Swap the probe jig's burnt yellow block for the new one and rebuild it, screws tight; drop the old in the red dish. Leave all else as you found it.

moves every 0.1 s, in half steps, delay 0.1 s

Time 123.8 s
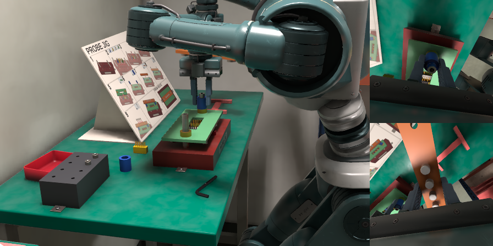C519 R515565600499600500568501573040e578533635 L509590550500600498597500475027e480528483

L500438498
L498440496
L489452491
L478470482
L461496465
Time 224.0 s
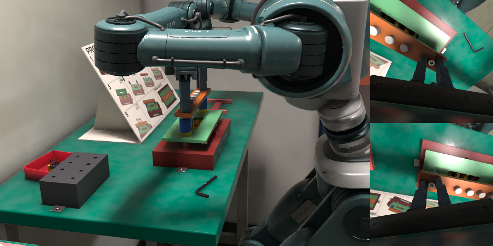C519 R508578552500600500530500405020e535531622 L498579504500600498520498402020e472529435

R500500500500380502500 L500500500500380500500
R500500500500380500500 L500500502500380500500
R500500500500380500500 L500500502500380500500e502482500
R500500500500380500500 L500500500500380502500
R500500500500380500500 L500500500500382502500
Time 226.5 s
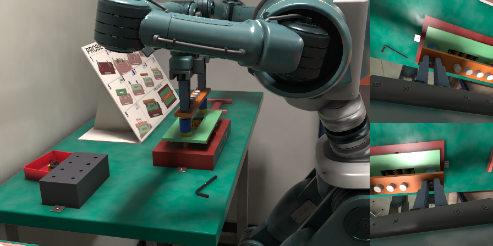C519 R508578552499600500521500598012e534536622 L498579504500600498530502595012e473520435

R500500502502620500500 L500500502502622500500
R500500502500620500500e500488500 L500500502502622500500e498514498
R500500502500620498500 L500500504502622498500
R500500502500620498500 L500500504500622498500
R500500502502620498500 L500500504500620498500
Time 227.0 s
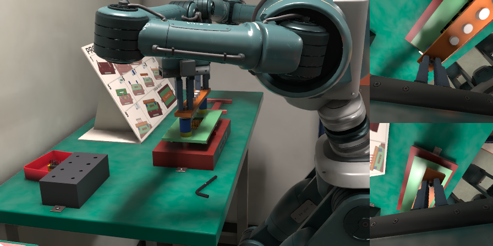C519 R508578551499600499599501514012e534534622 L498579504500600498600500505012e472525435

R500500502502620498500e500488500 L502500504502620498500e498512498
R500500502500620498500 L502500504502622498500
R500500502500620500500 L502500504502622498500
R500500502500620498500 L502500502502620498500
R502500502500620498500 L502500502502620498500
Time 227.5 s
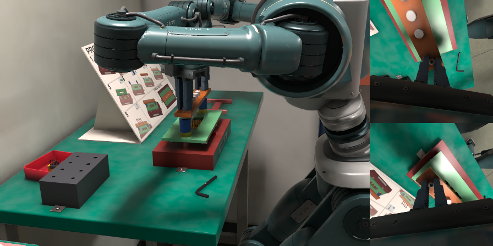C519 R508578551499600500565500424012e534532622 L497579504500600498558499419012e472528435

R502500502500620498500e502486498 L502500502500622498500
R502502502502618500500 L504500502500622500500e498506500
R502502502502620500500 L504500502500622500500
R500502500500622498500 L502500502500622498500
R500502500500622498500 L502502502500622498500
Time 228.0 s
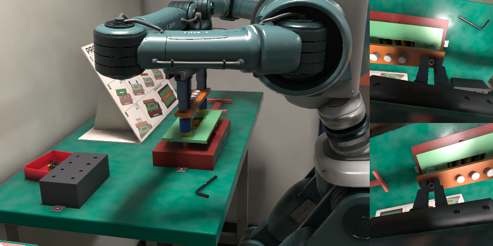C519 R508578552499600500462500407012e535529622 L497579504499600498453498412012e471530436

R500502502500620500500 L500502502500620498500
R500500502500612500500 L502502502500614500500
R500500502500572500500 L502500502500574500500
R500500500500528500500
R500500500500506500500
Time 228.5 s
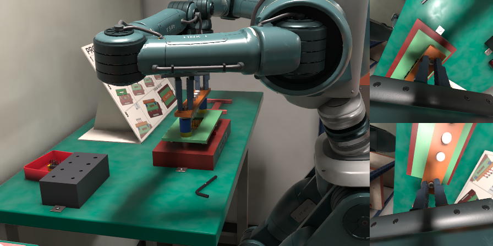C519 R508579552500600500403499478013e535528622 L497579504499600498401499488012e471533436

hold
L500500500500500500500
hold
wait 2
R500500500500500500510 L500500500500500500510
R500500500500500500508 L500500500500500500508
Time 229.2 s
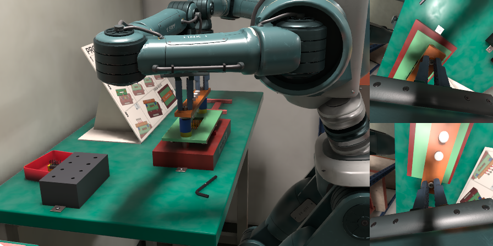C519 R508579552499600500402499480012e535528622 L497579504499600498400499490012e471533436

hold
hold
R500500500500498500500 L500500500500496500500
R502500500500462500500 L500500500500460500500
R502500500500414500500 L500500500502414500500
R500500500500388500500 L500500500500390500500
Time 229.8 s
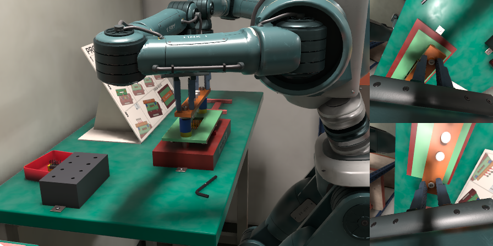C519 R508578552500600500405499470020e535529622 L498579504500600498402499479020e471533436

R500500500500382500500 L500500500500384500500
R500500500500382500500e500502500 L500500500500382500500e500486500
R500500500498382500500 L500500500500382500500
R500500498498382500500 L500500500500382500500
R500500500500386500480 L500500500500384500480
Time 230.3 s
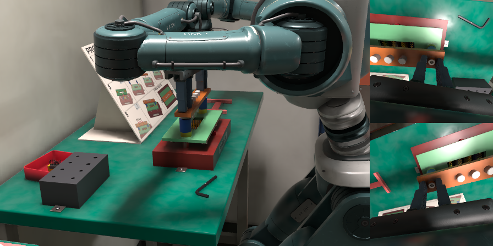C519 R508578552500600500481500402020e535530622 L497579504500600498471498404020e471531436

R500500500500422502500 L500500500500422500500
R500500500500466500500 L500500500500468500500
hold
R500500500500502500500 L500500502500502500500
R500500500500540500500 L500500502500538500500
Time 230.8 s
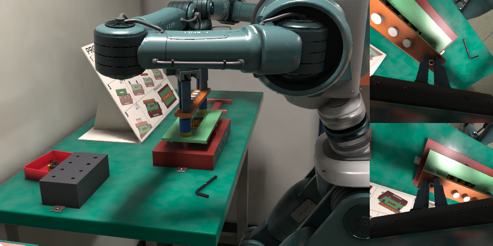C519 R508578552500600500537500407012e534532622 L497579504500600498527498404012e471530435

R500500500500586500500e502486500 L500500500502586500500
R500500500500612500500 L500500500502614500500
R500500500500620500500 L500500500500620500500e500502504
R500500500500622500500 L500502500500620500500
R500500500500620500500 L500502500500620500500
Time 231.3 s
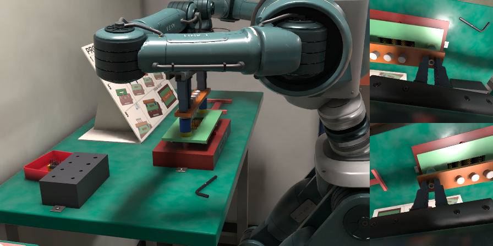C519 R508578551499600500465499406013e535530622 L498579504500600498456499410013e471532435

R500502502500618498500 L500502500500620500500
R500502502500616498500 L500502500500616500500
R500502502502582500500 L500502500500582500500
R500500502502536500500 L500500500500534500500
R500500502500508500500
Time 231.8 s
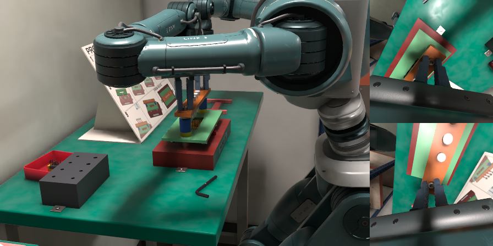C519 R508579551499600500403499477013e535529622 L497579504500600499401500487012e471534436

hold
L500500500500502500500
R500500500500508500500 L500500500500510500500
R500500500500520500500 L500500500500518500500
R500500500500518500500 L500500500500516500500
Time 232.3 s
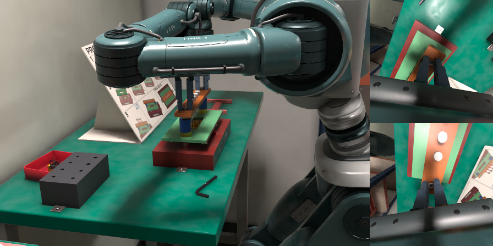C519 R508579552499600500401499485012e535529622 L497579504500600499400500495012e471534436

hold
hold
R500500500500512500500 L500500502500512500500
R500500500500520500500 L500500500500522500500
R500500500500516500500 L500500500500518500500
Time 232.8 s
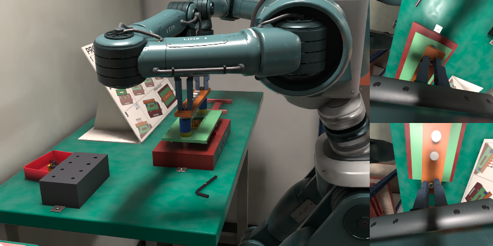C519 R508579551499600500400499496012e535529622 L497579504500600499400500505012e471534436

hold
hold
R500500500500512500500e500492498 L500500500500512500500
R500500500500520500500 L500500500500520500500
R500500500500516500500 L500500500500516500500
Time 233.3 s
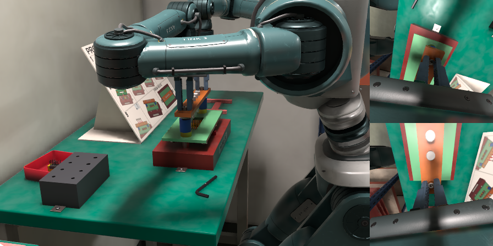C519 R508579552499600500400499506012e535528622 L497579504500600499401500516012e471535436

hold
hold
R500500500500500500510 L500500500500500500510
R500500500500500500508 L500500500500500500509
hold
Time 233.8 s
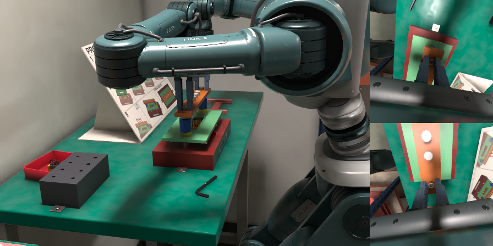C519 R508579552499600500401499510020e535528622 L497579504500600499402500520016e471535436

hold
R500500500500496500500 L500500500500494500500
R500500500500468500500 L500500500500464500500
R500500500500436500500 L500500500500430500500
R500502500500422500500 L500502500500412500500e502492500
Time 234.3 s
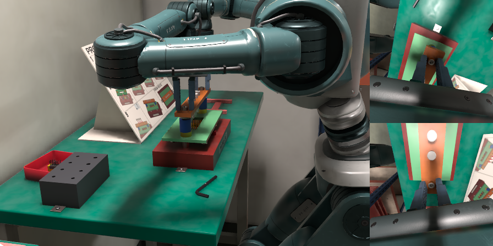C519 R508578552499600500400499494020e535528622 L498579504500600499400500502020e471535436

R500502500500420500500 L500502500500408500500
R500500500500420500500 L500500500500408500500
R500500500500424500480 L500500500500414500480
R500502500500452500500 L500500500500446500500
R502502500500482500500 L500500500500480500500
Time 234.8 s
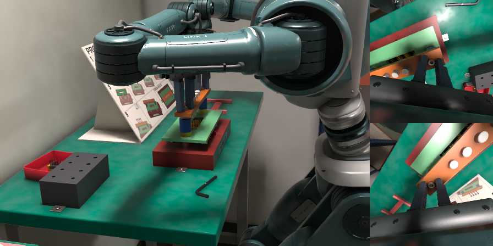C519 R508579552499600500428499431020e534530622 L498579504500600499429499430014e471533436

hold
hold
hold
hold
hold
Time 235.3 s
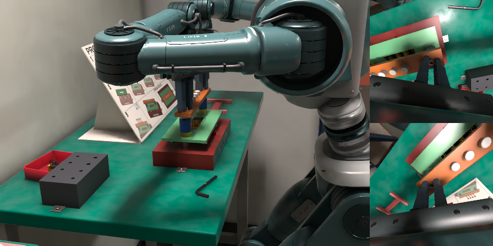C519 R508579552499600500430499428011e534530622 L497579504500600499432499427011e471533436

R500500500500504500500 L500500500500504500500
R500500500500516500500 L500500500500516500500
R500500502500528500500e502492500 L500500500500528500500
R500500502500522500500 L500500500500522500500
hold
hold
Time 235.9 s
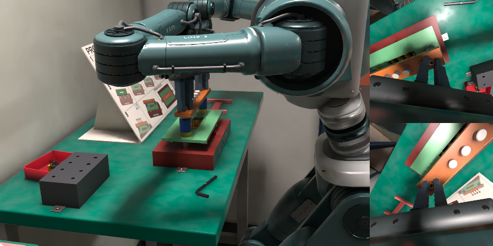C519 R508579551499600500422499438012e535529622 L498579504500600499423499437012e471533435

R500500500500516500500 L500500500498514500500
R500500500500526498500 L500500500498526500500
R500500502500520498500 L500500500500520500500
hold
R500502502500504500500
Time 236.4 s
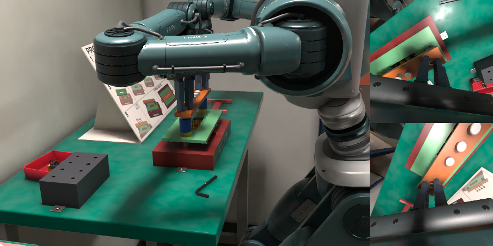C519 R508579551500600500415500448012e534529622 L497579504500600498416499446012e471534436

L500500500500502500500
hold
R500502502500502500500 L500500500500504500500
R500502502500514500500 L500500500500514500500
R500502502500524500500 L500500500500524500500
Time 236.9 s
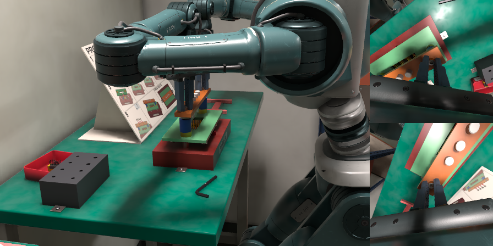C519 R508579551500600499414499449012e535529622 L497579504500600498415499447012e471534436

R500502500500520500500 L500500500500520500500
hold
hold
R500502500500514500500 L500500502500514500500
R500502500500524500500 L500500502500526500500
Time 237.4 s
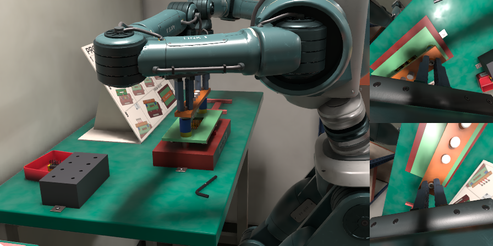C519 R508579552499600499409499459012e535529622 L497579504500600498410499457012e471534436

R500502500500520500500 L500500500500520500500
hold
hold
R500500502500500500512 L500500500500502500512
hold
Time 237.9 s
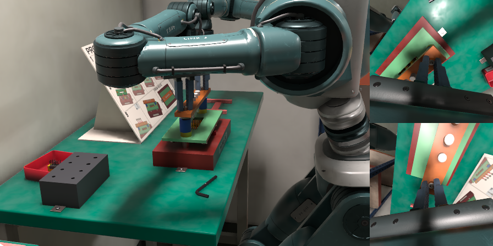C519 R508579551499600499404499470012e535529622 L497579504500600498405499468012e471534436

hold
hold
R500498500 L500496500e500492498
R500480500e500494500 L500478500e500480502
R500460500e500476496 L500458500
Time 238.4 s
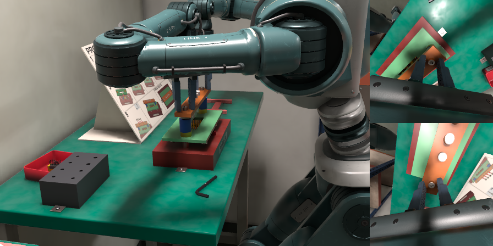C519 R508578552499600499404499470024e535529622 L497579504500600498405499469024e471534436

R500446500 L502446500
R504440500500500500540 L504440496500500498540
R514438501500500498540 L505438486500500498540e505460488
R524440500500500498540 L506438477500500500540e512440477
R526448502500502500534 L510446473e514446475
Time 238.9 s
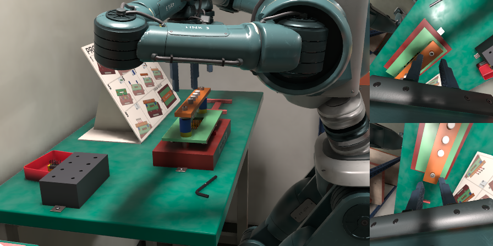C519 R510564552500600499405499470035e536522622 L498565503500600498405500469039e472525435

R524460502 L510460477e510468479
R514476501 L505478486
hold
hold
hold
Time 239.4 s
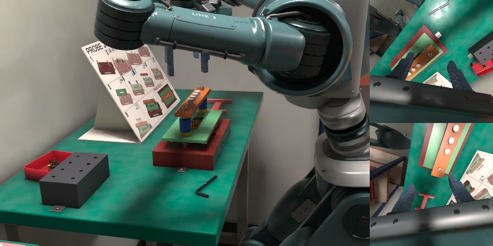C519 R514555552500600499404499471069e538517622 L500556498500600498405499469070e474517431

hold
hold
hold
hold
hold
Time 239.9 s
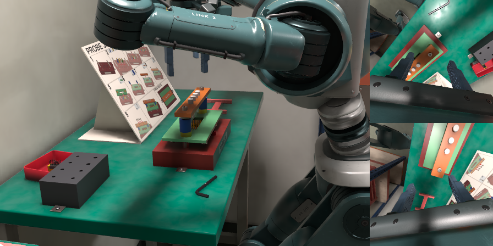C519 R514556552500600499404499471069e538517622 L500556498500600498405499469070e474517431

hold
hold
hold
hold
hold
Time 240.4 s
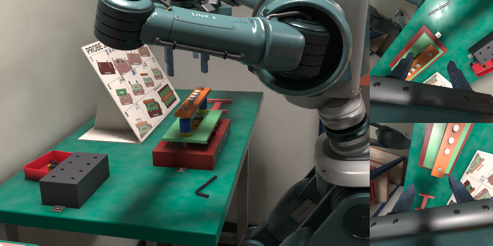C519 R514556552500600499404499471069e538517622 L500556498500600498405499469070e474517431

done
